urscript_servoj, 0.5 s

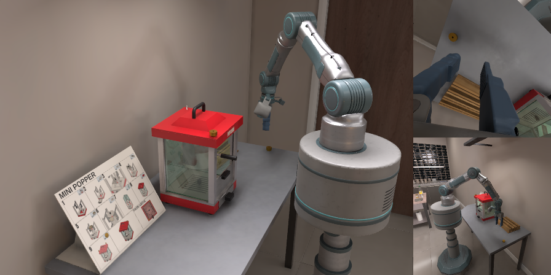R joints 33 57 87 1 37 -64, 544 -333 176, -1 2 -100, -51 86 2, 44. Torso joints 310. Base. Camera -487 1380 959, 59 -71 -39, -77 -64 0
servoj([0.5794, 0.9878, 1.5270, 0.0177, 0.6378, -1.1252])
rq_move(131)
set_torso([0.310])
set_base([0.000, 0.000, 0.0000])

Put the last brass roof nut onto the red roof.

servoj([0.6722, 1.2822, 1.1371, -0.0041, 0.7264, -1.6592])
set_base([0.000, 0.000, 0.0001])
